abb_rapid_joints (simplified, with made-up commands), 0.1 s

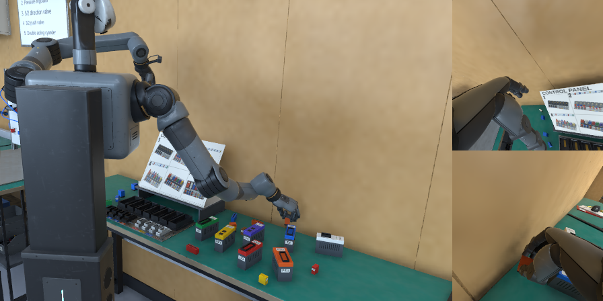R joints -8 33 11 69 -9 -50 109, 400 -697 73, 38 -10 -92, -21 -98 2, 16, tips 17 31 123, 25 63 124, 6 63 125, -13 40 60. L joints 107 40 -75 76 -102 81 -120, 605 -52 551, 0 0 -100, -100 0 0, 96, tips 17 13 122, 29 -106 123, 6 -107 125, -18 -107 121. Torso joints 814. Base. Camera -993 -445 694, 97 2 -24, 3 -100 4
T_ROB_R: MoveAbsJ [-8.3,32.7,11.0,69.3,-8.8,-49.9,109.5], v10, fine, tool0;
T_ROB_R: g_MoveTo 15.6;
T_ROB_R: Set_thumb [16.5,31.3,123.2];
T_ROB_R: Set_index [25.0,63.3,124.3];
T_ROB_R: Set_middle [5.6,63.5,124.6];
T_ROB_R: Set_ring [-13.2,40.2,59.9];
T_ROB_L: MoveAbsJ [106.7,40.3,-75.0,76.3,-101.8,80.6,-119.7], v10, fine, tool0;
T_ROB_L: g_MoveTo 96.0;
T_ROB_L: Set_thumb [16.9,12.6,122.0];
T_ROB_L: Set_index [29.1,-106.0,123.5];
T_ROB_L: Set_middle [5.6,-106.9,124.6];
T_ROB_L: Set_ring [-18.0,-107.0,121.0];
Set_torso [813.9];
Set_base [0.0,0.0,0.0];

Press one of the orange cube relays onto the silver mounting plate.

T_ROB_R: MoveAbsJ [-17.7,33.7,10.0,85.7,-5.1,-54.4,102.5], v800, fine, tool0;
T_ROB_R: g_MoveTo 0.9;
T_ROB_R: Set_thumb [20.9,65.1,107.9];
T_ROB_R: Set_index [24.0,46.8,118.3];
T_ROB_R: Set_middle [5.6,45.4,116.4];
T_ROB_R: Set_ring [-13.2,40.7,58.3];
T_ROB_L: MoveAbsJ [106.8,40.4,-75.0,76.4,-101.8,80.6,-119.7], v10, fine, tool0;
